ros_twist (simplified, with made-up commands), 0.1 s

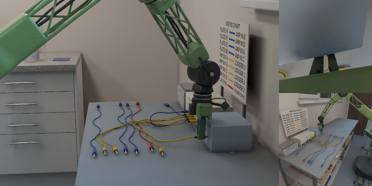R 880 -219 31, -2 1 -100, -56 -83 0, 13. Base. Camera -197 -1272 538, 59 77 -22, 79 -61 -1

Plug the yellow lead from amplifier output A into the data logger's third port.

twist: {linear: {x: 0.020, y: -0.012, z: 0.001}, angular: {x: -0.02, y: -0.02, z: 0.04}}
gripper: {position: 0.000}
cmd_vel: {linear: {x: 0.000, y: 0.000}, angular: {z: 0.00}}
